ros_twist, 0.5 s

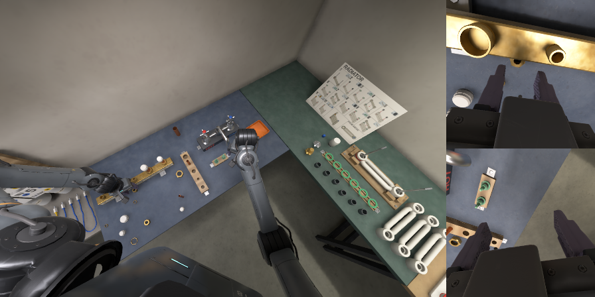R 462 33 232, 0 0 -100, 0 -100 0, 94. L 113 531 65, 0 0 -100, 81 -59 0, 44. Base. Head 22 69. Camera 212 21 945, 34 14 -93, 37 -93 0

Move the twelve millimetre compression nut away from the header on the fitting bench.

right_twist: {linear: {x: 0.000, y: 0.000, z: 0.000}, angular: {x: 0.00, y: 0.00, z: 0.00}}
right_gripper: {position: 0.094}
left_twist: {linear: {x: -0.011, y: 0.004, z: -0.027}, angular: {x: 0.00, y: 0.00, z: 0.00}}
left_gripper: {position: 0.044}
cmd_vel: {linear: {x: 0.000, y: 0.000}, angular: {z: 0.000}}
head: {pan: 0.00, tilt: 0.00}
